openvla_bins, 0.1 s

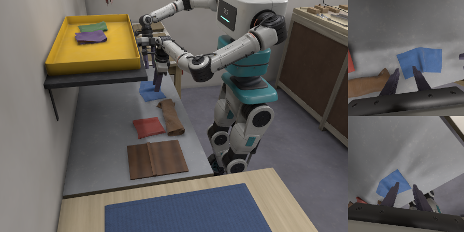R -138 -296 1624, 9 97 23, 69 -23 69, 48. L -94 -156 1434, -19 70 69, -20 -71 67, 46. Base. Camera 756, 1 -83 -56

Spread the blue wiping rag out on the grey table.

125 125 131 124 141 130 95 124 125 135 128 128 128 92 128 128 128
